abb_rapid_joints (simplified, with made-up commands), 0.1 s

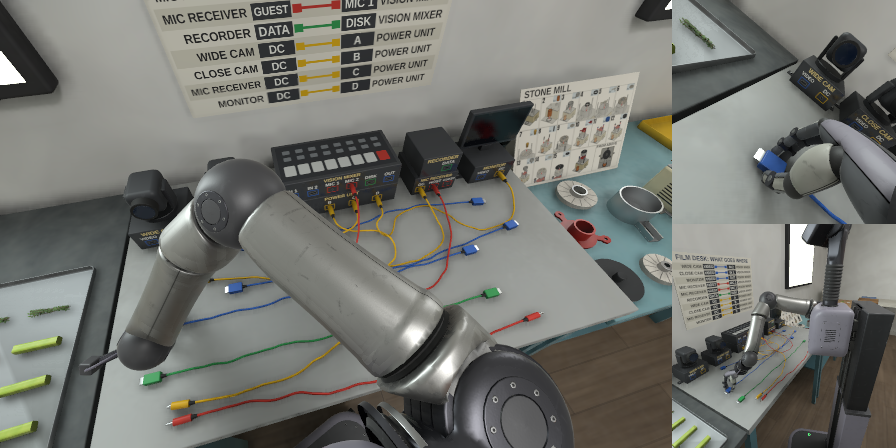R joints 108 -12 40 93 60 51 -31, 489 123 14, 9 22 -97, 94 -33 1, 19, tips 12 23 105, 20 54 106, 6 56 105, -8 34 55. Torso joints 825. Base. Head -35 52. Camera 112 -44 631, 50 -35 -79, -57 -82 0
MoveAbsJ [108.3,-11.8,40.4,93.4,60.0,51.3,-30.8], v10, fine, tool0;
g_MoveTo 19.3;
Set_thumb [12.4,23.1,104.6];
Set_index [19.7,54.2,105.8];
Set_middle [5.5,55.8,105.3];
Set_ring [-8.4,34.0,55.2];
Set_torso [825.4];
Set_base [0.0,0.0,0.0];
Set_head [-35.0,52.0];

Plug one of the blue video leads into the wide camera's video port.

MoveAbsJ [108.1,-11.8,40.3,93.3,60.0,51.1,-30.8], v20, fine, tool0;
g_MoveTo 3.3;
Set_thumb [12.4,22.1,104.6];
Set_index [19.7,54.2,104.8];
Set_middle [5.5,51.5,105.3];
Set_ring [-7.8,34.0,55.3];
Set_base [0.1,0.0,0.0];
Set_head [-34.8,52.0];
